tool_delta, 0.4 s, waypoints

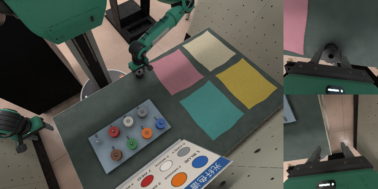R -479 697 127, 1 100 0, -83 1 -56, 68. L -31 784 513, 0 100 0, -83 0 -56, 58. Base. Camera 1610, -2 91 42, 100 2 0

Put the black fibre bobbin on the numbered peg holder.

R500500500500500500500 L500500501500500500492 B500500500
